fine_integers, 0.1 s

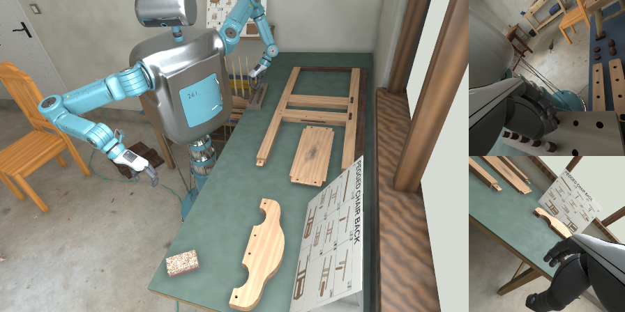R 291 -401 167, 0 0 -100, 91 42 0, 64, tips 15 7 124, 21 86 125, 5 86 125. L -31 472 52, 0 0 -100, 30 96 0, 1, tips 15 -39 123, 24 -59 126, 6 -51 124. Base. Camera 1137 -593 896, -62 44 -65, 66 74 -13
29134,-40107,16672,-16857,-26454,6,6437,1527,676,12377,2113,8626,12512,462,8600,12482,-3077,47231,5213,-4704,-31056,36,85,1456,-3911,12322,2414,-5914,12565,593,-5078,12377,0,0,0

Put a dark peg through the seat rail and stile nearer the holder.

29129,-40131,16665,-16856,-26454,2,6444,1467,674,12357,2109,8656,12502,465,8663,12480,-3054,47134,7613,-4701,-31053,38,0,1646,-4538,12113,2208,-4926,12247,569,-5020,12347,-2,-10,-3
